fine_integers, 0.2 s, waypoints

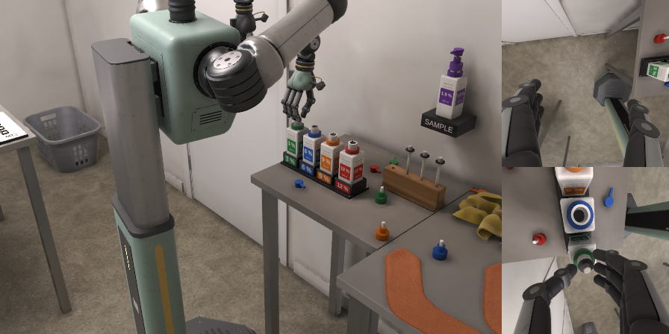R 469 124 1031, -15 -3 -99, -97 -18 15, 25, tips 0 -22 145, 23 20 146, 0 20 146, -23 20 146. L 442 428 1157, 0 0 -100, 0 -100 0, 126, tips 0 76 145, 23 -74 147, 0 -74 147, -23 -74 147. Base. Camera -411 -1212 1720, 41 78 -48, 88 -48 -3
46942,12370,103142,23262,-19318,-1448,2453,0,-2184,14490,2303,1959,14639,0,2040,14642,-2303,1957,14636,44206,42791,115719,31399,0,-29,12610,0,7575,14486,2303,-7409,14653,0,-7409,14653,-2303,-7409,14653,0,0,0

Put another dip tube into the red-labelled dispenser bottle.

47088,12112,104102,23261,-19318,-1445,2420,0,-2239,14521,2303,1886,14619,0,2025,14634,-2303,1919,14652,44189,42804,115714,31408,1,-15,12610,0,7575,14485,2303,-7410,14652,0,-7410,14652,-2303,-7410,14652,0,1,-1
